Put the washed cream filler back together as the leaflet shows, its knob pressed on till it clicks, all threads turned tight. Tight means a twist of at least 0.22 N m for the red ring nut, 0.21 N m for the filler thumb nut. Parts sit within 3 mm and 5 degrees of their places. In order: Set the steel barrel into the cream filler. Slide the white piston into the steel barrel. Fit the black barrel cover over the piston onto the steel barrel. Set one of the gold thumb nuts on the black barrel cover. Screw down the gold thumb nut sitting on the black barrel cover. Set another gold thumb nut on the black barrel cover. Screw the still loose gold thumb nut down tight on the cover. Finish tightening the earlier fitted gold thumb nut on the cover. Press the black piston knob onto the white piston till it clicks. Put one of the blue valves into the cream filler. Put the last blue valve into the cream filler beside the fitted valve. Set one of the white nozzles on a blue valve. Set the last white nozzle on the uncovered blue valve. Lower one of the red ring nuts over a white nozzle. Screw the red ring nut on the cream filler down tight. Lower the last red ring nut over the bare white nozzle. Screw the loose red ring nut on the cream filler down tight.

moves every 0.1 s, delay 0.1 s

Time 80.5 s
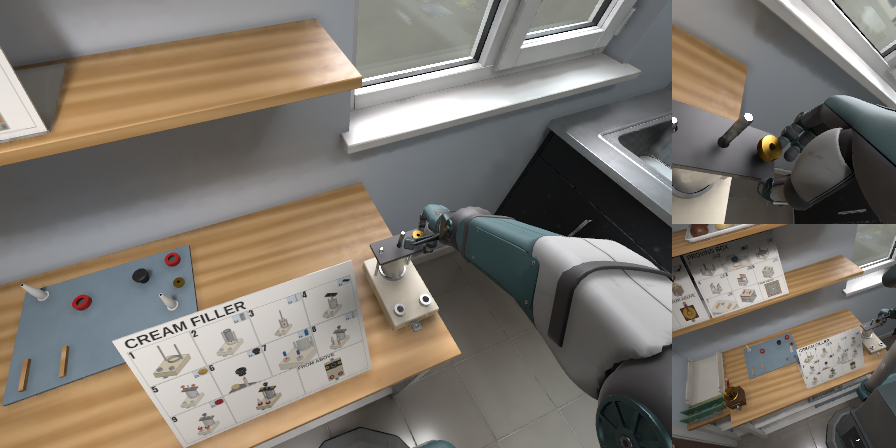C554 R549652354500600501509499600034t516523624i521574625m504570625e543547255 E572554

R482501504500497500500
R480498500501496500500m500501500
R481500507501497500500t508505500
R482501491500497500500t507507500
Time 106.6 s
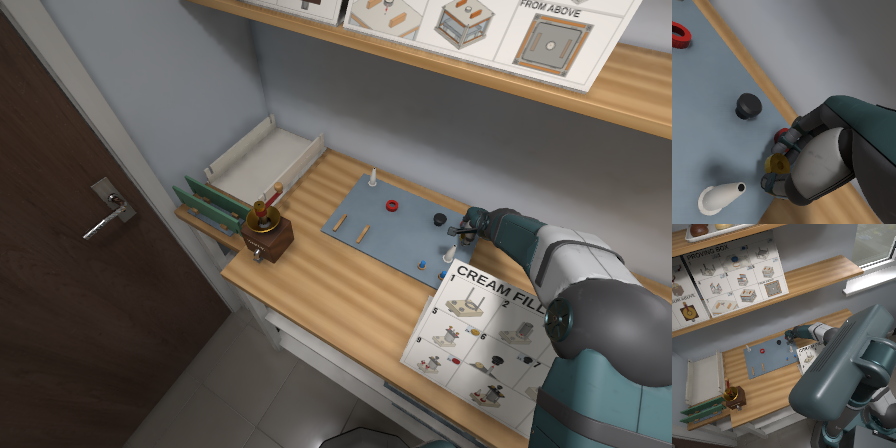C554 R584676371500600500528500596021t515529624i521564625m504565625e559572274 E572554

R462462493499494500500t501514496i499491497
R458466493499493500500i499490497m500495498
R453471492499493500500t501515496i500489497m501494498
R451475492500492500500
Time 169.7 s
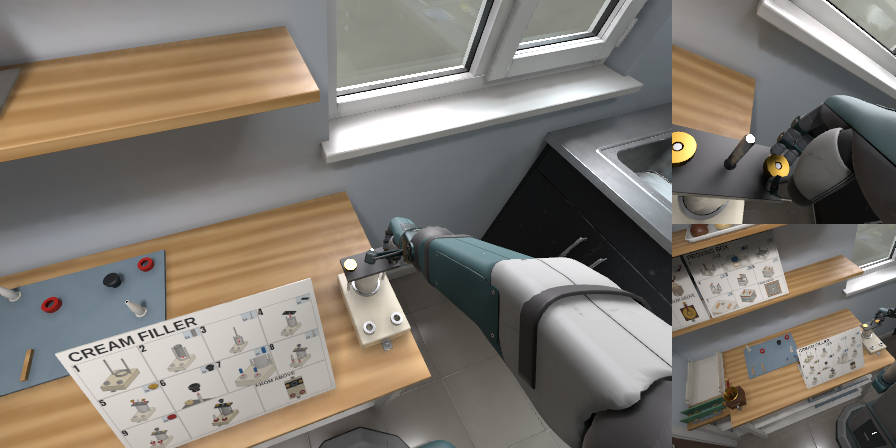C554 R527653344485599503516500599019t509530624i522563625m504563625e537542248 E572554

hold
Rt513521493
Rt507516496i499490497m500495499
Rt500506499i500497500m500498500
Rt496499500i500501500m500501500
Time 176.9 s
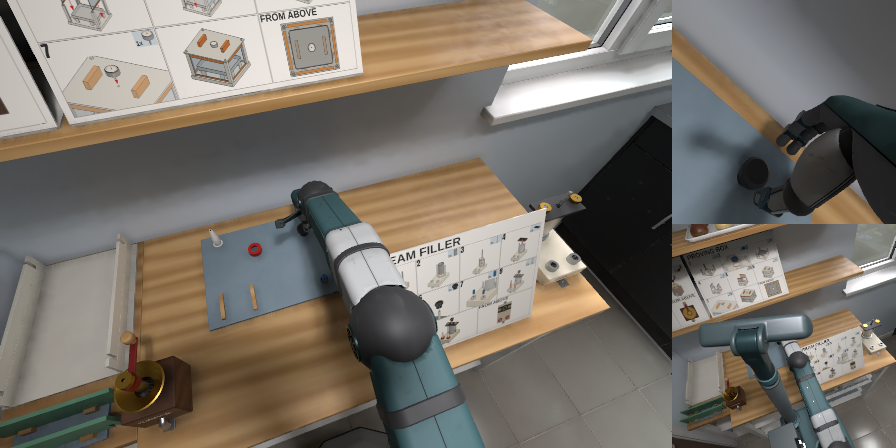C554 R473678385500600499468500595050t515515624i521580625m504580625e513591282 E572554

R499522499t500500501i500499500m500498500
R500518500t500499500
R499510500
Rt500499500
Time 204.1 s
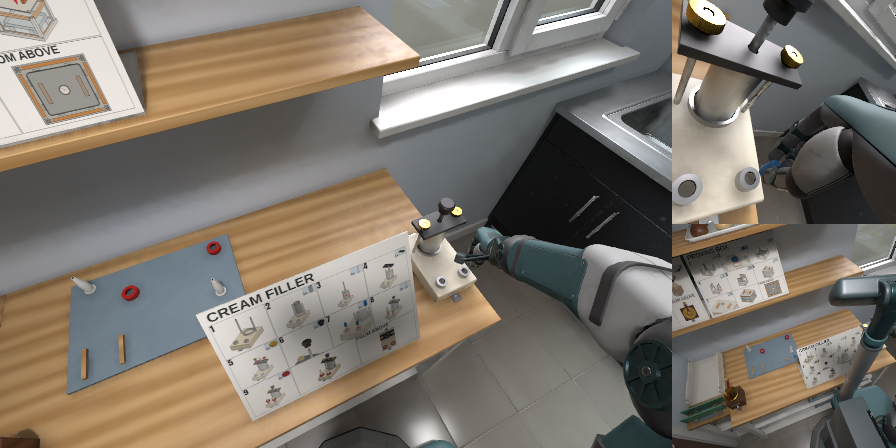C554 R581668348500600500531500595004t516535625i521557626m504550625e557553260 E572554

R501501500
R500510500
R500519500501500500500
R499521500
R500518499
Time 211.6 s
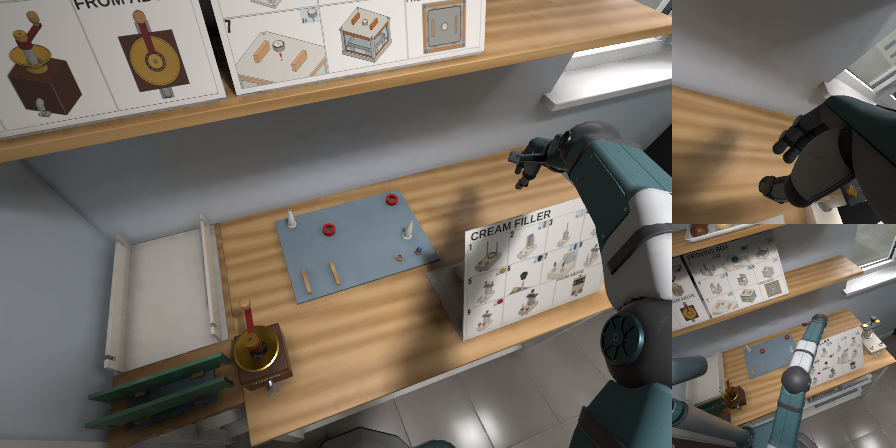C554 R603630380503600507536492593028t515525624i521568625m504568626e563563267 E572554

B495500500
B495500500
B494500500
B493500501
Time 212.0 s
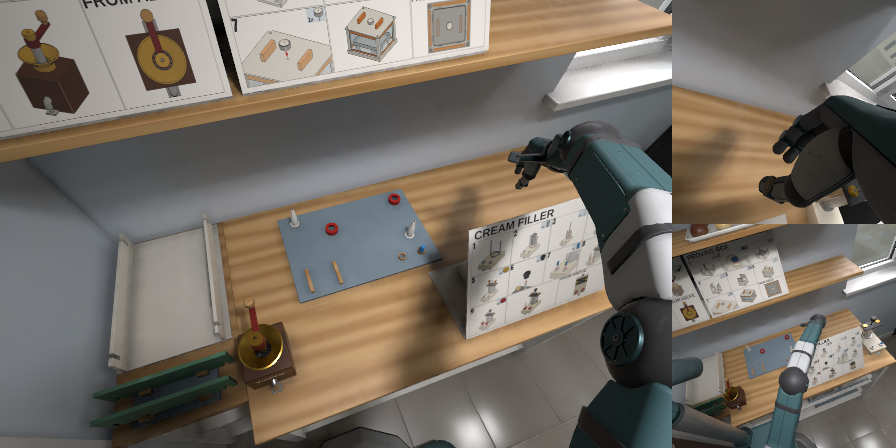C554 R603630380503600507536492593028t515525624i521568625m504568626e564563267 E572554

B491500501
B491500501
B491500500
B490500500
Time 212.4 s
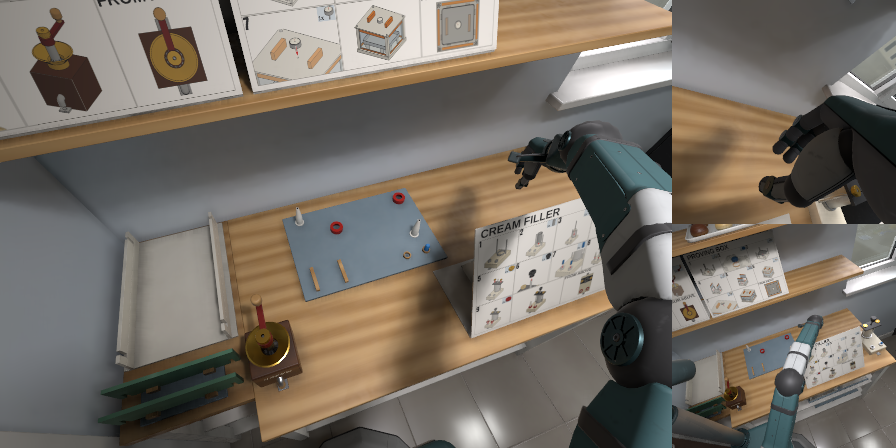C554 R603630380503600508536492593028t515525624i521568625m504568626e564563267 E572554

B489500501
B489500501
B489500501
B489500501
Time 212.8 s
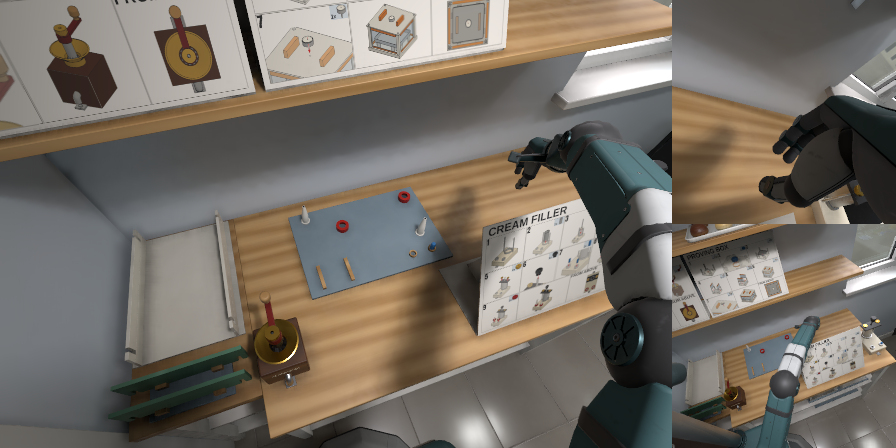C554 R603630380503600508536492593028t515525624i521568625m504568626e564563267 E572554

B489500501
B489500501
B489500500
B489500500
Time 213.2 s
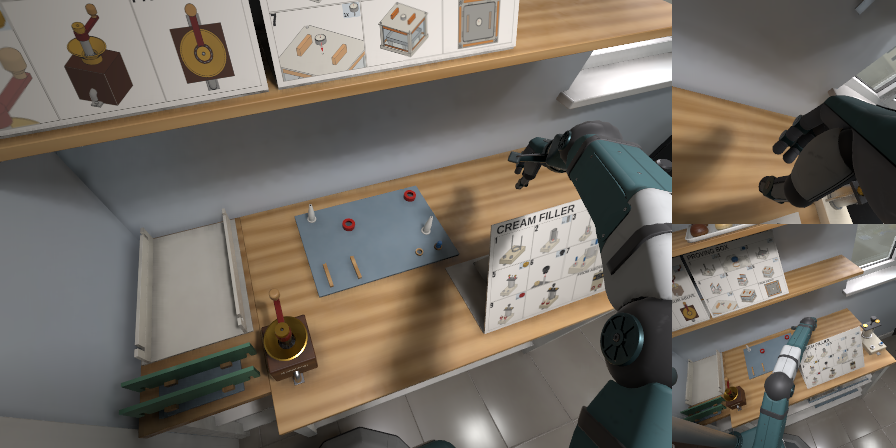C554 R603630380503600507536492593028t515525624i521568625m504568626e564563267 E572554

B489500501
B489500501
B490500501
B490500500
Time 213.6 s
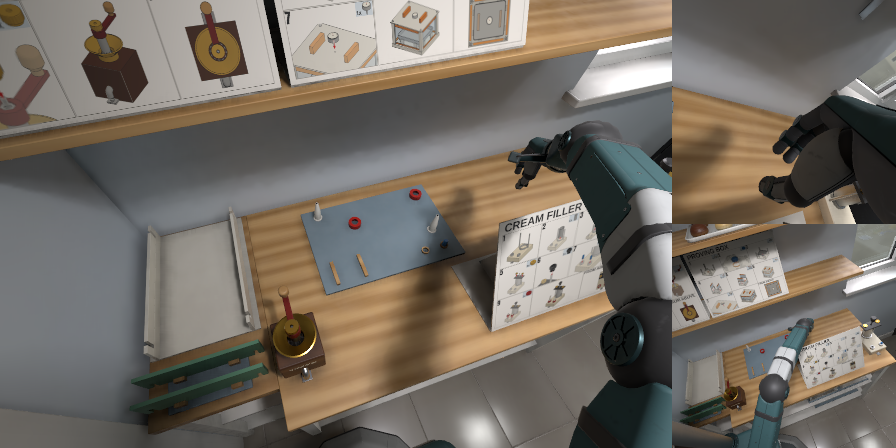C554 R603630380503600508536492593028t515525624i521568625m504568626e564563267 E572554

B491500500
B491500500
B492500501
B493500501
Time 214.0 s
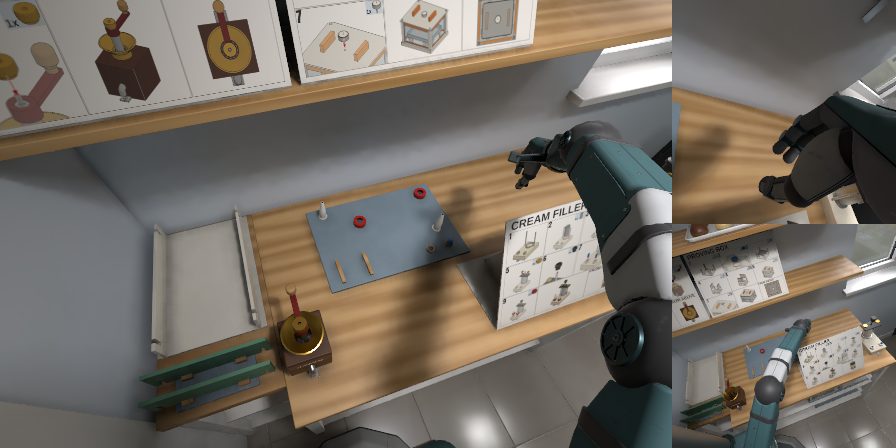C554 R603630380503600507536492593028t515525624i521568625m504568626e564563267 E572554

B494500501
B495500500
B495500500
B496500500
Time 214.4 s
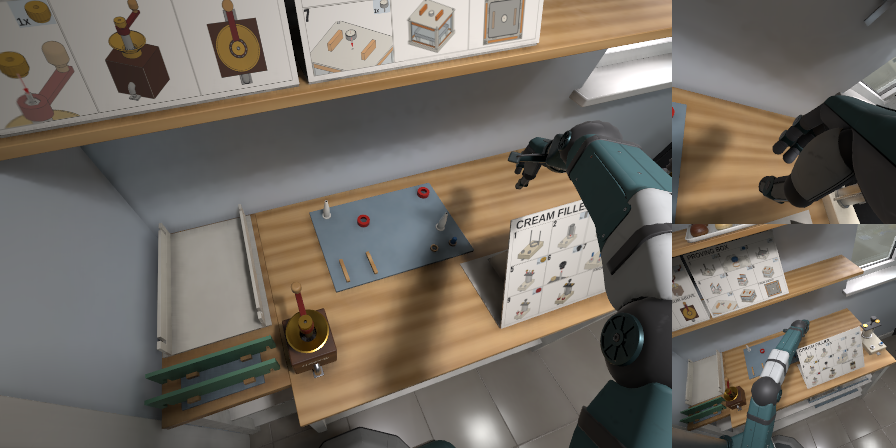C554 R603630380503600508536492593028t515525624i521568625m504568626e564563267 E572554

hold
B499500500
hold
hold
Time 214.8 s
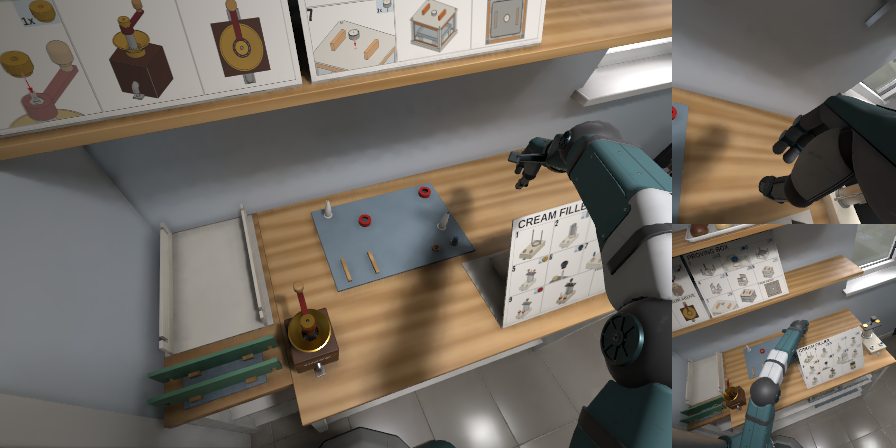C554 R603630380503600507536492593028t515525624i521568625m504568626e563563267 E572554

hold
hold
hold
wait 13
R503500499 B500500501
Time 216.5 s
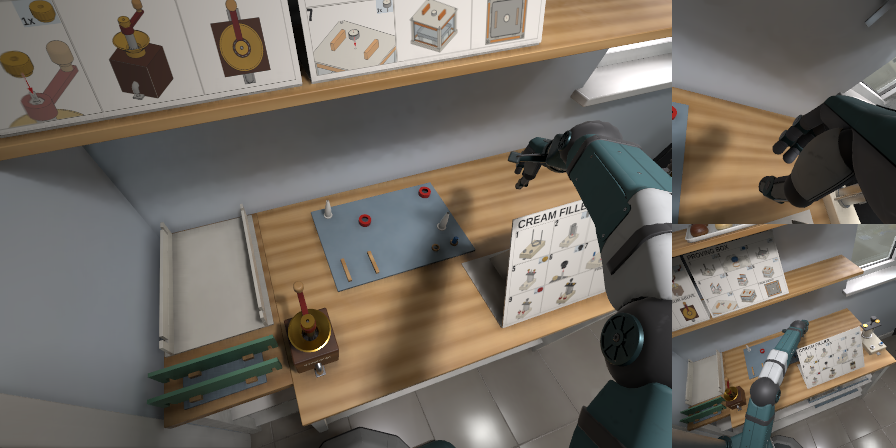C554 R603630380503600507536492593028t515525624i521568625m504568626e563563267 E572554

R504500498 B500500505
B500500507
R499499500 B500500506
R501500499
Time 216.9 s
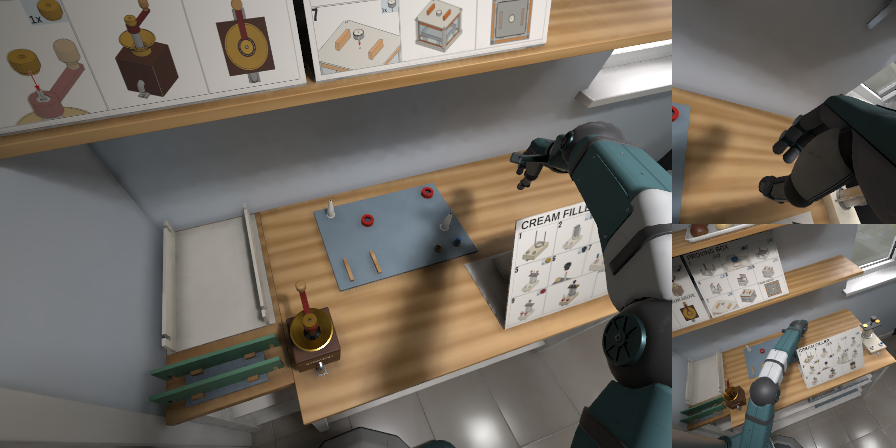C554 R604630380503600507536492593028t515525624i521568625m504568626e564563267 E572554

R504500498500501500500
R506500497
R504499498500501500500
hold
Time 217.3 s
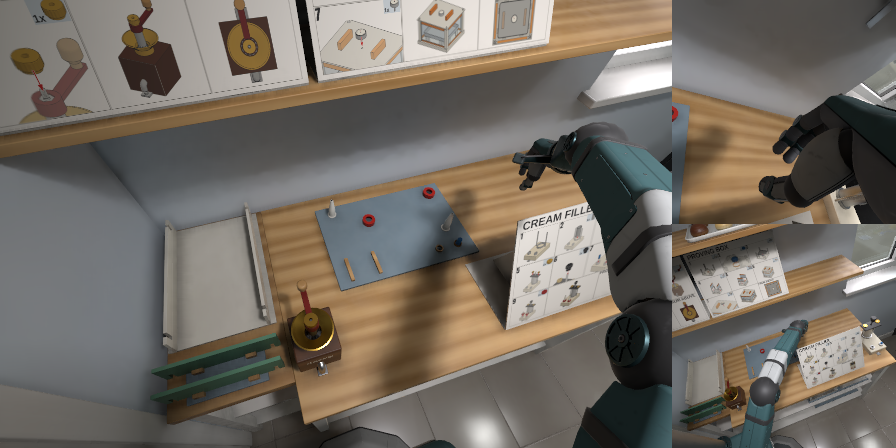C554 R605630379503600507537492593028t515525624i521568625m504568626e564563267 E572554

hold
hold
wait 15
R492504498500496498500
R484509496499492495500
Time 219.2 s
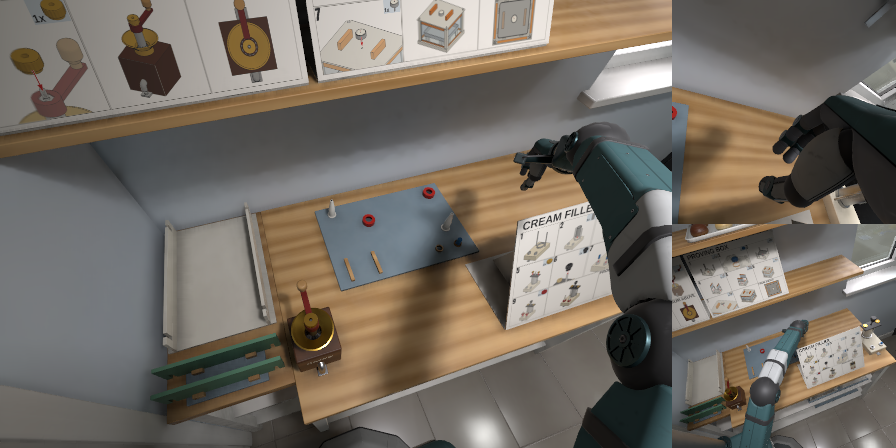C554 R606630379503600507537492593028t515525624i521568625m504568626e564563267 E572554

R476512494498489493500
R472514493498487492500
R471519492498486491500
R470523492499486491500
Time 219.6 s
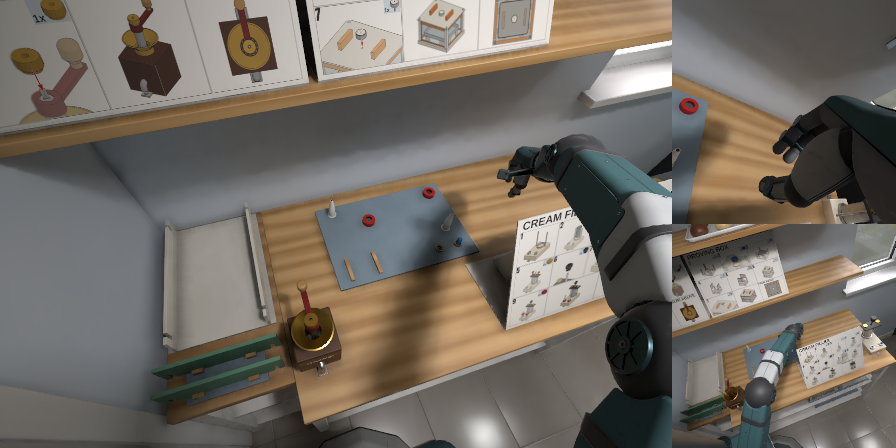C554 R597635377511599507523491597028t515525624i521568625m504568626e560560265 E572554

R473531493499487492500
R476538494499489493500
R484543496499492495500
R490544498499495497500
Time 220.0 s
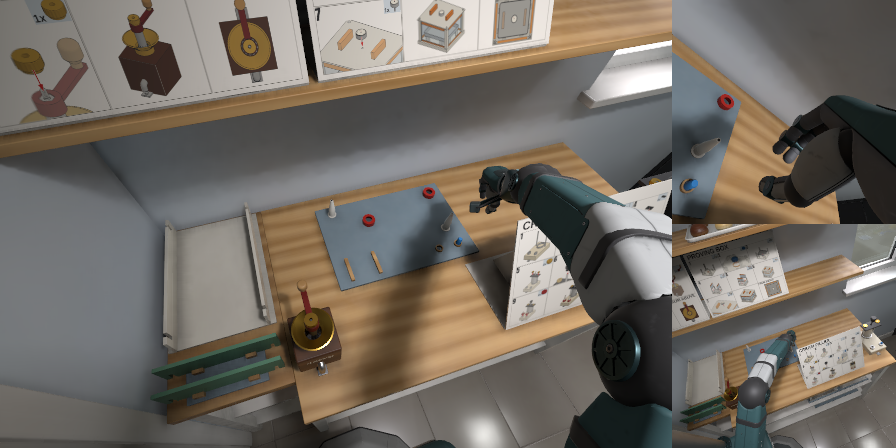C554 R587647374522597508503491600028t515525624i521568625m504568626e557558265 E572554

R495546500
R499545500
R501537500
R501528500
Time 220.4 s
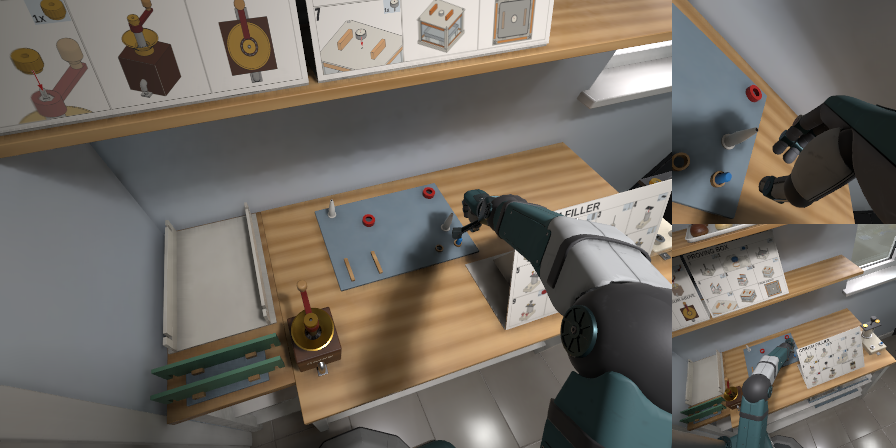C554 R584666374524597508498492600028t515525624i521568625m504568626e557566271 E572554

R500516500
hold
hold
hold
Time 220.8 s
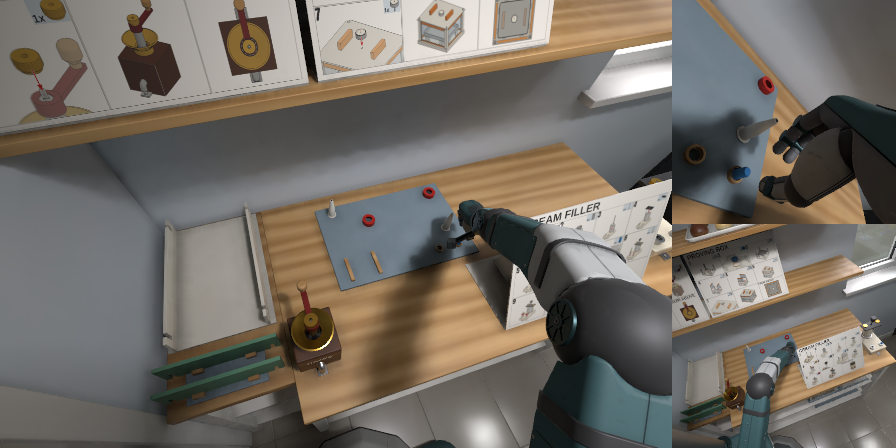C554 R585674374524597508499492600028t515525624i521568625m504568626e558570274 E572554

R502509501t500502500i500498500m500499500
R504518503t500507499i500496499m500497499
R504524503t500502500i500498500m500499500
R502524502501500500500t500505499i500497499m500497499
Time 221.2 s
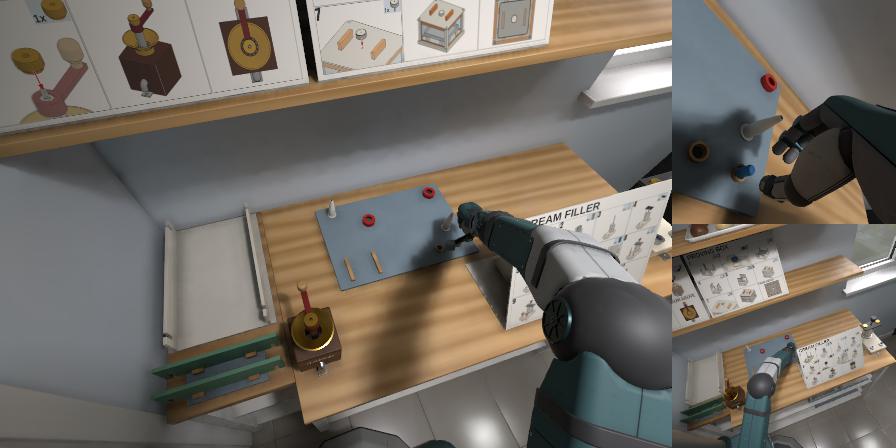C554 R585677375524597508499492600025t515527624i521566625m504567625e559572275 E572554

R500521500t500501500i500499500m500499500
R500517500t500504499i500497499m500498499
R500510500t500498501i500501501m500500501
hold
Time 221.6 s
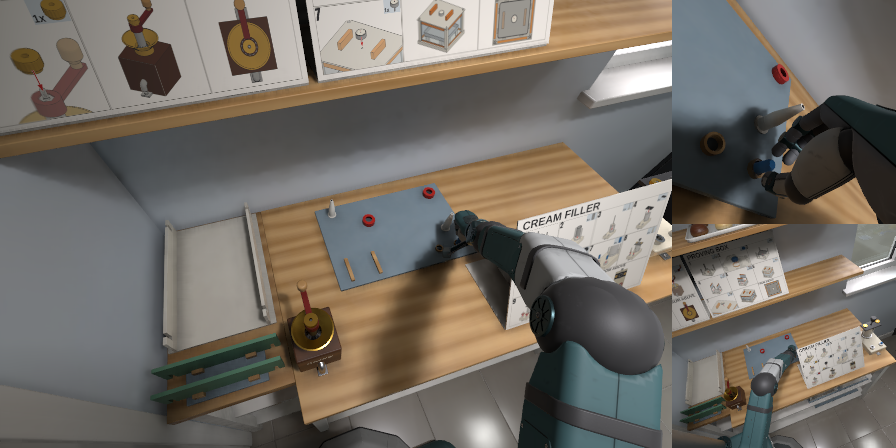C554 R586687375524597509499491600018t515531624i521563625m504565625e560579278 E572554

hold
hold
Rt500506500i500494500m500494500
hold
Rt500506500i500493500m500494500
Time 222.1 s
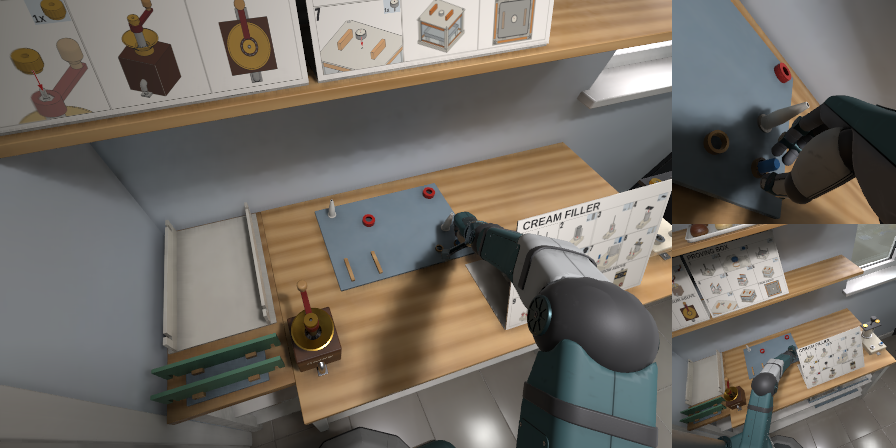C554 R586687375524597509499491600020t515530625i521564626m504565626e560579278 E572554

Rt500505500i500493500m500494500
Rt500503500i500495500m500494500
Rt500500499i500499499m500493499
Rt500503499i500495498m500498499
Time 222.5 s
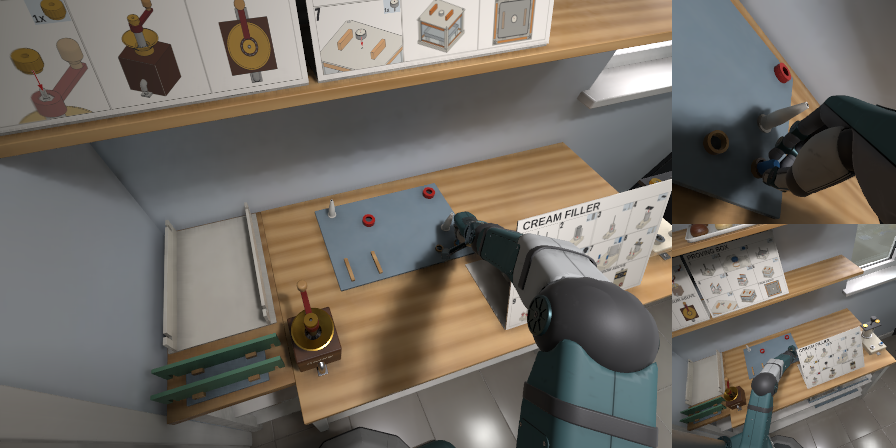C554 R586687375524597509499491600008t515535625i521558627m504556626e560579278 E572554

Rt500508498i499493498m500499499
Rt501512497i499491498m500499499
hold
Rt502509497i499490497
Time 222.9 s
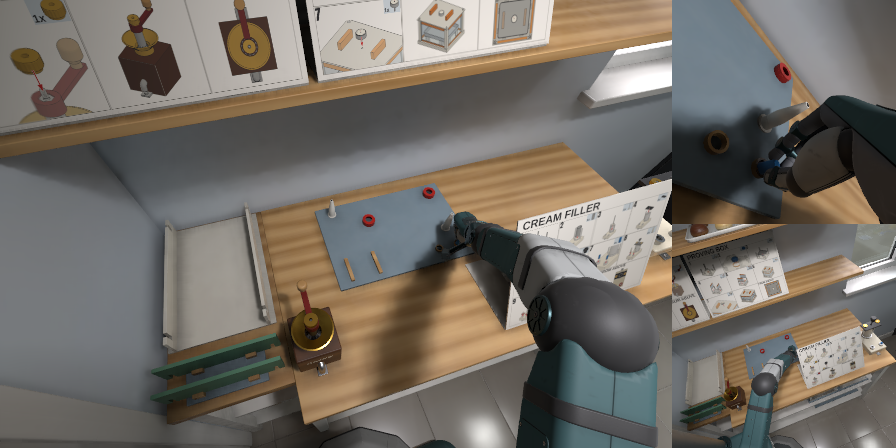C554 R586687375524597509499491600005t514536625i521558627m504553625e560579278 E572554

hold
hold
hold
hold
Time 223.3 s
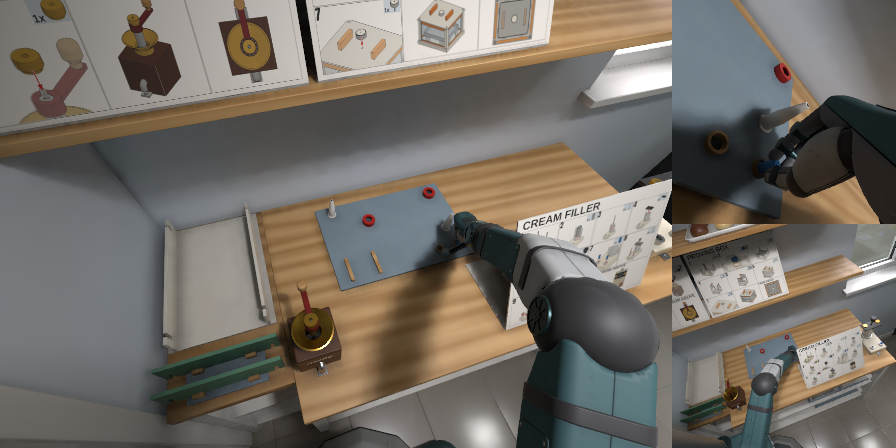C554 R586687375524597509499491600004t514536624i521558627m504552624e560579278 E572554

R501501499
hold
hold
R501487499
R500473499
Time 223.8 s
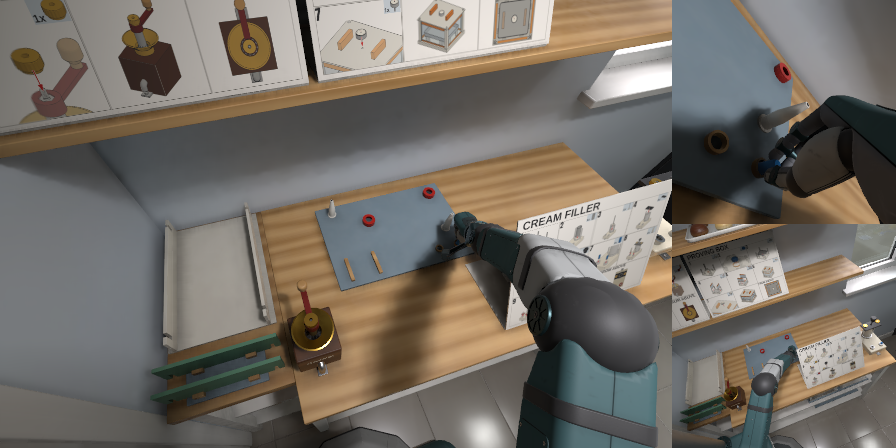C554 R586687375524597509499491600004t514536624i521558627m504552624e560579278 E572554

R500463500
R497461500
R492457502499499500500
R486452503499498500500
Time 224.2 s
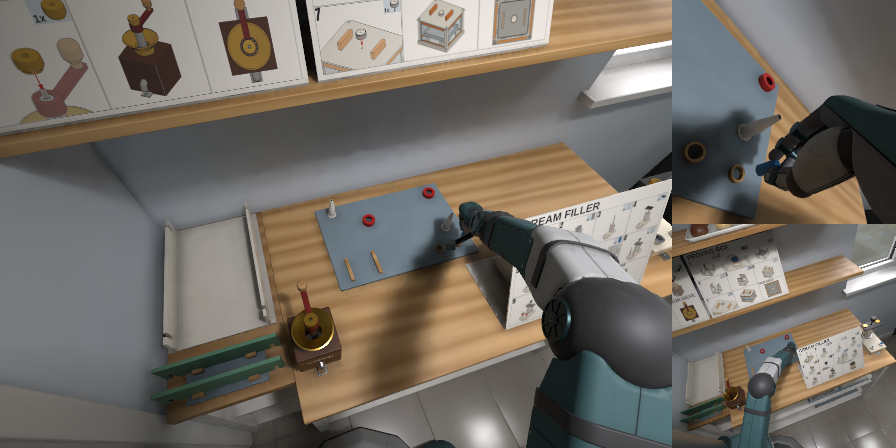C554 R585674375524597509499491600004t514536624i521558627m504552624e558571274 E572554

R481449504500497500500
R478448504500496500500
R477448505500496500500
R478447505500496500500
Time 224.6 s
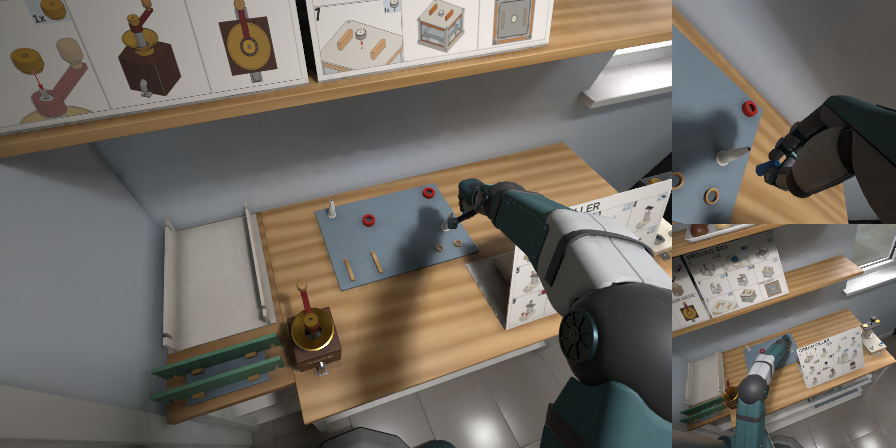C554 R578654376524597510494491599004t514536624i521558627m504552624e554561268 E572554

R477448505500496500500
R478451504500496500500
R481460504500497500500
R487471503500498500500
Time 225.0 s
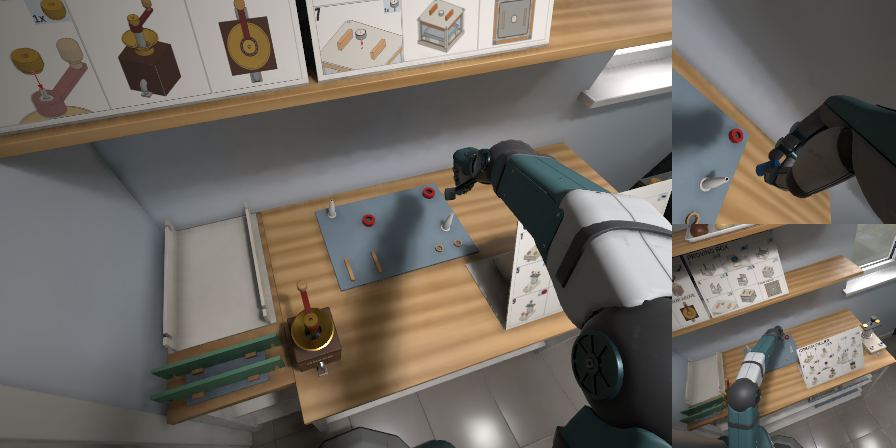C554 R569632378524596511489491599004t514536624i521558627m504552624e549554262 E572554

R493485501
hold
R499499500
hold
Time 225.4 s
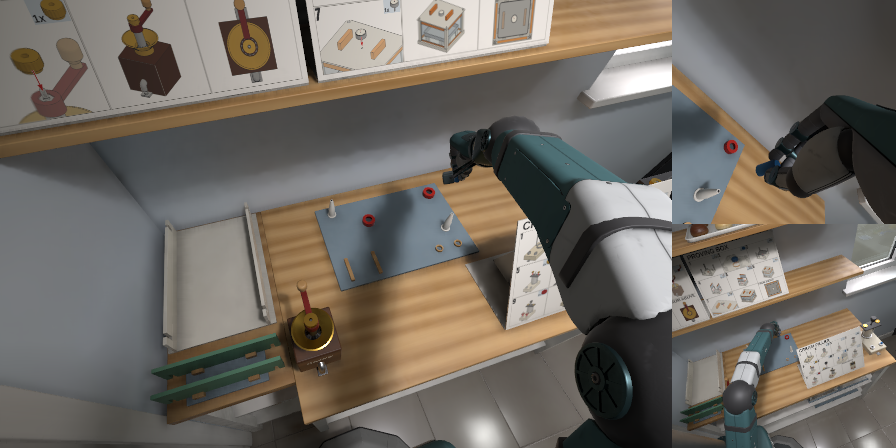C554 R566624379523596512487491599004t514536624i521558627m504552624e548552261 E572554

hold
B504500499
B512500497
B521500495
B529500493
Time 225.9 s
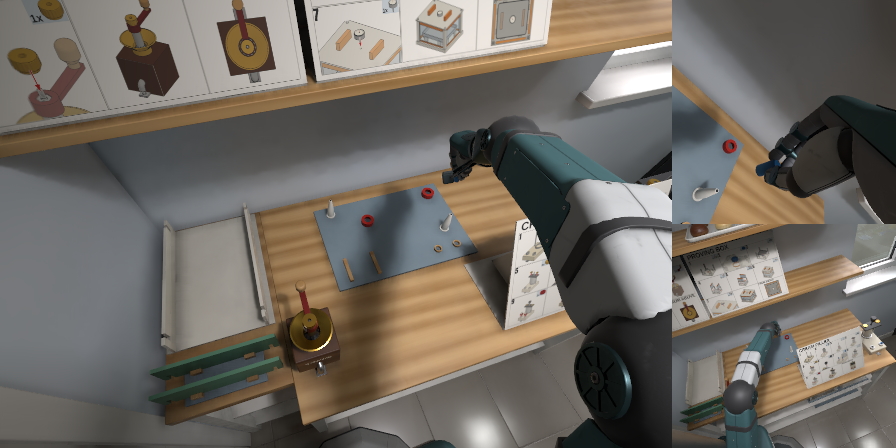C554 R566624379524596512487491599004t514536624i521558627m504552624e549552261 E572554

B537500491
B544499488
B551499487
B558499486
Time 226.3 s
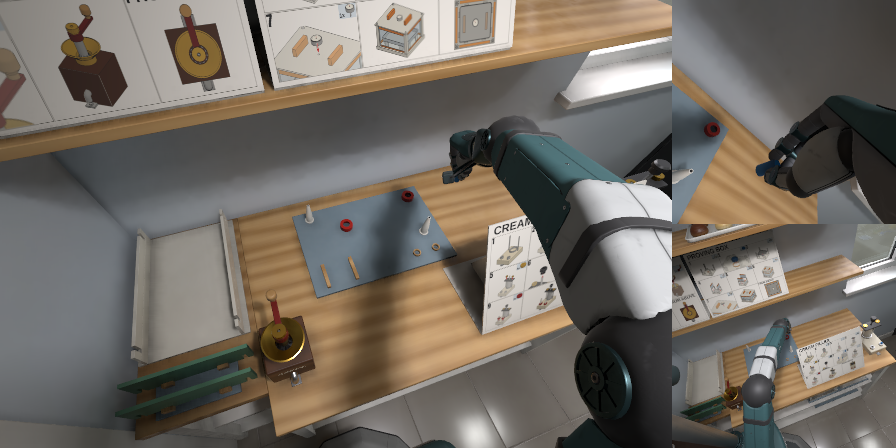C554 R566624379523596512487491599004t514536624i521558627m504552624e548552261 E572554

B563499487
B567499484
B570499483
B573499482
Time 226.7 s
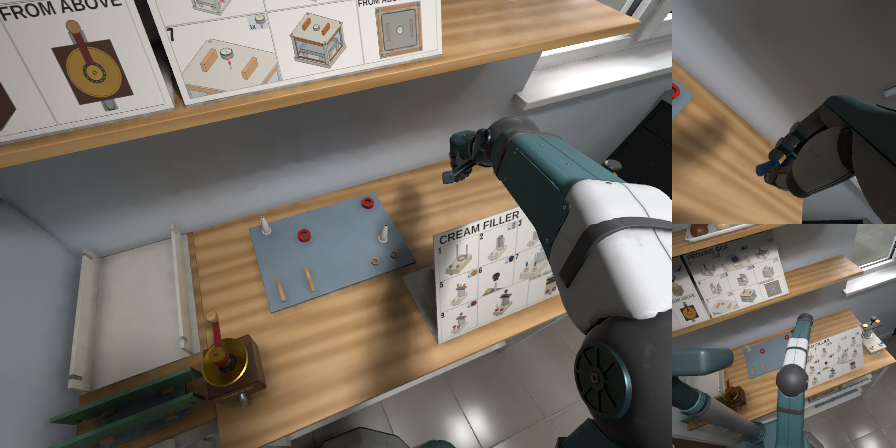C554 R566624379523597512487491599004t514536624i521558627m504552624e548552261 E572554

B575499482
B575499482
B574499482
B572499482
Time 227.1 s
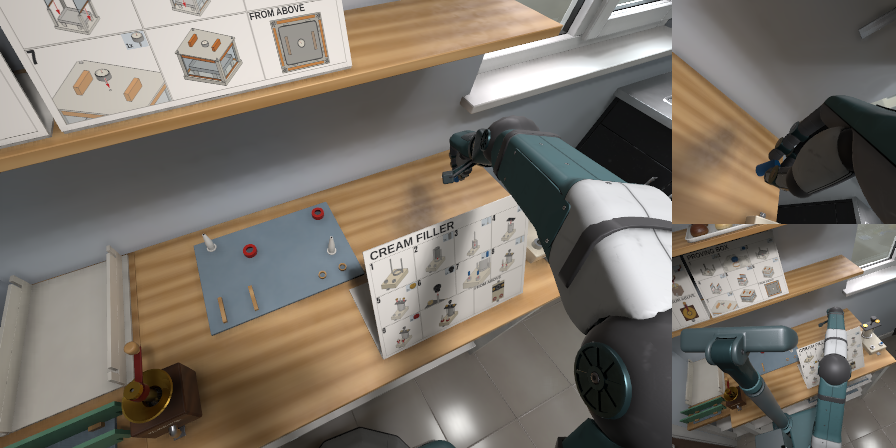C554 R566625379523597512487491599004t514536624i521558627m504552624e548552260 E572554

B569499483
B565499484
Rt503508498i500489496 B561499485
B556499487
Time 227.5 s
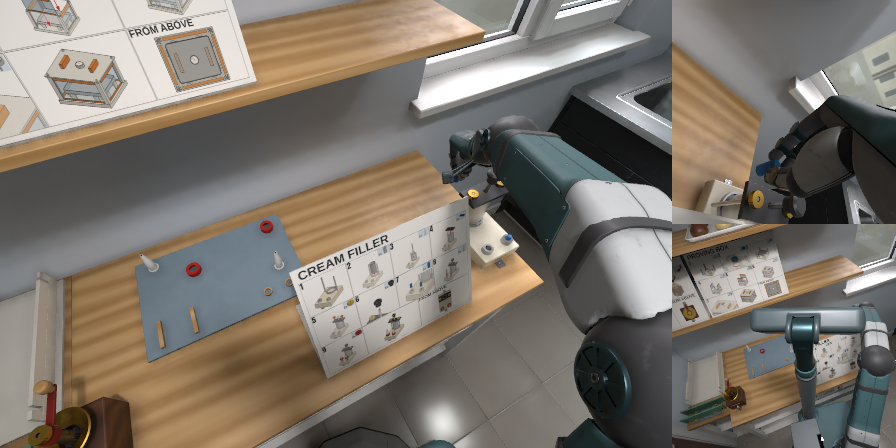C554 R565625379523597512487491599004t514536624i521558627m504552624e547552260 E572554

B549499489
B542499491
B534500492
B526500495
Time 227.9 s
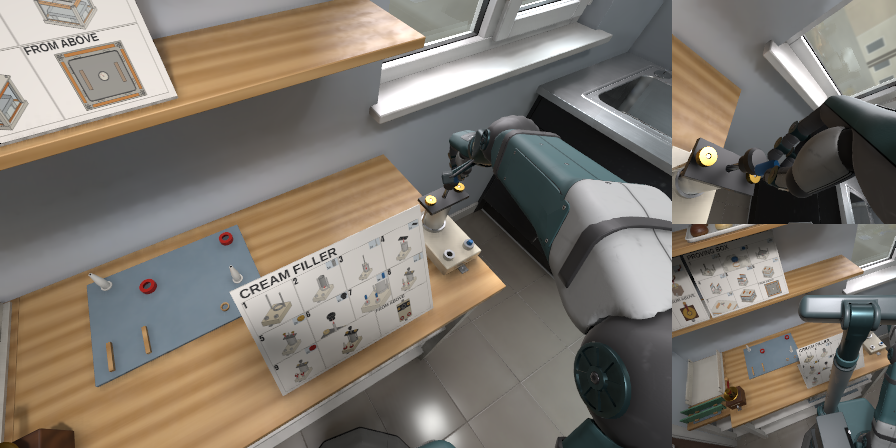C554 R565625379523597512487491599004t515535625i522557626m504552624e549552261 E572554

B517500496
B508500497
hold
hold
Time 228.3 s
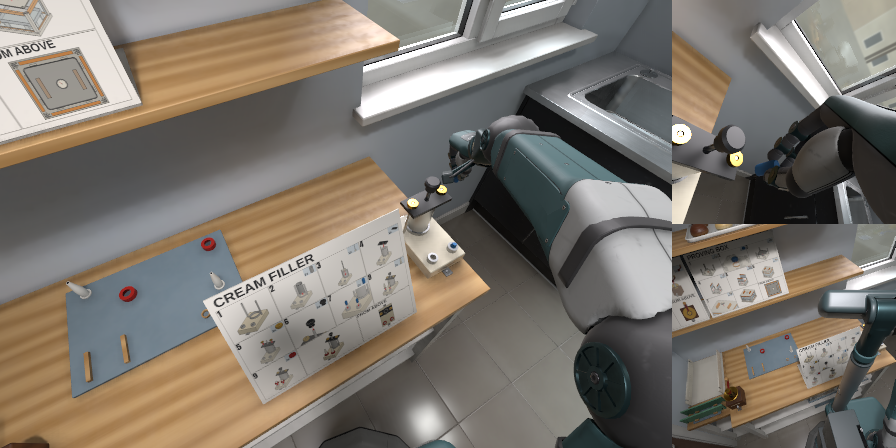C554 R565625379523597512487491599004t515535625i522557626m504552624e547552261 E572554

hold
hold
R499512493
R497525485
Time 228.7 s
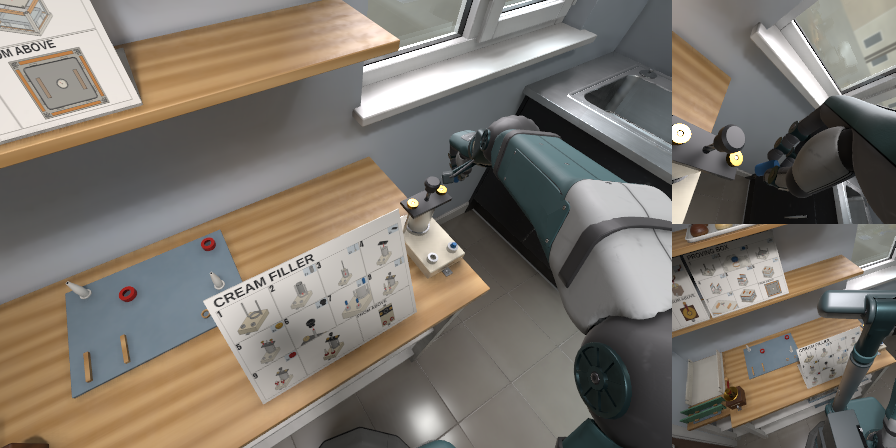C554 R566625379523597512487491599004t515535625i522557626m504552624e548552261 E572554

R496538478
R496546475
R495551473
R495551473500501501500
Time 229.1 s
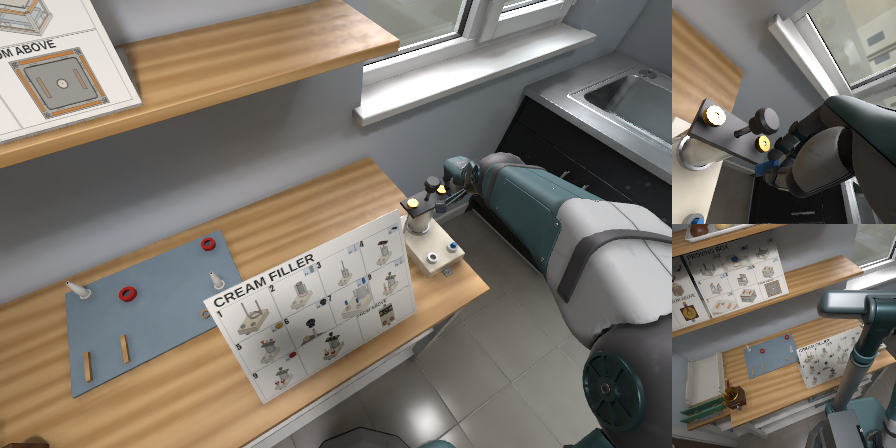C554 R564641370523596512487491599004t515535625i522557626m504552624e547550259 E572554

R496550474
R496549476
R497541482
R498530488
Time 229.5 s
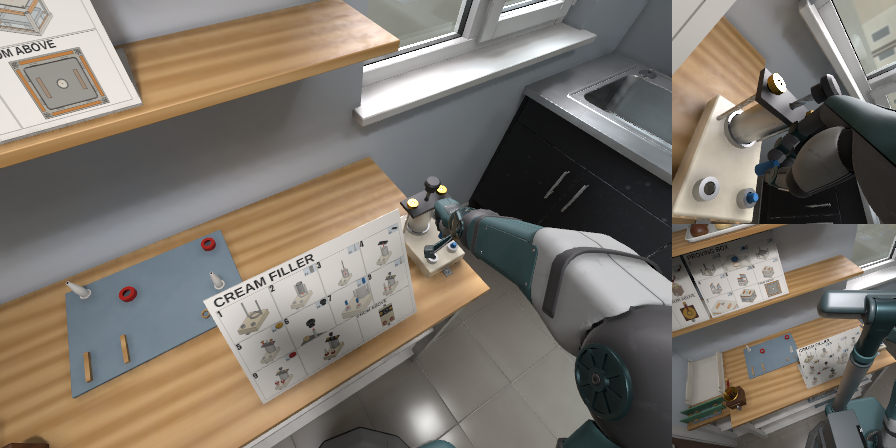C554 R562662360522597512488491599004t515535625i522557626m504552624e548553262 E572554

R499516494
hold
hold
R500500500
